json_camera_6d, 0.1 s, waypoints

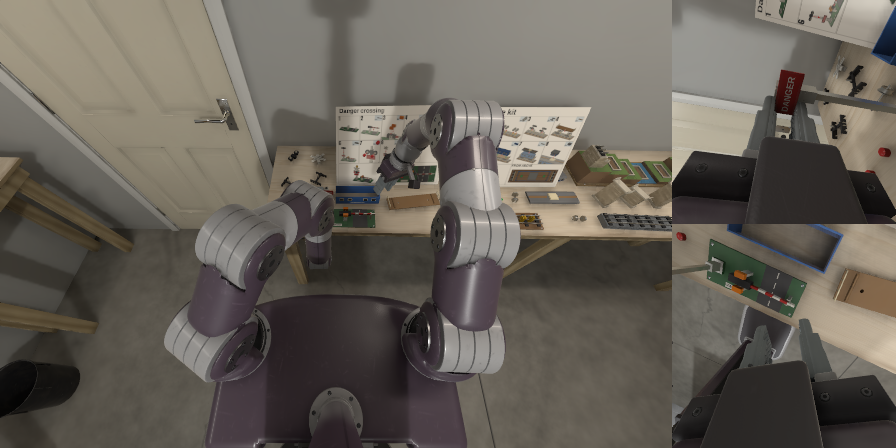R 154 -119 855, -24 48 84, 84 -34 43, 33. L -54 -100 847, -3 -87 49, 0 49 87, 20. Base. Head 0 60. Camera 862, 0 -49 -87
{"right": {"position": [0.154, -0.119, 0.855], "rotation": [-0.493, -0.810, 0.320, 0.836, -0.337, 0.434], "gripper": 0.033}, "left": {"position": [-0.054, -0.100, 0.847], "rotation": [1.000, -0.024, 0.012, 0.002, 0.489, 0.872], "gripper": 0.020}, "base": [0.000, 0.000, 0.000], "head": [0.001, 1.051]}

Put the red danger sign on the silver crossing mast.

{"right": {"position": [0.154, -0.120, 0.856], "rotation": [-0.491, -0.811, 0.318, 0.837, -0.337, 0.431], "gripper": 0.033}, "left": {"position": [-0.054, -0.095, 0.854], "rotation": [1.000, -0.024, 0.011, 0.002, 0.490, 0.872], "gripper": 0.000}, "base": [0.000, 0.000, 0.000], "head": [0.003, 1.048]}
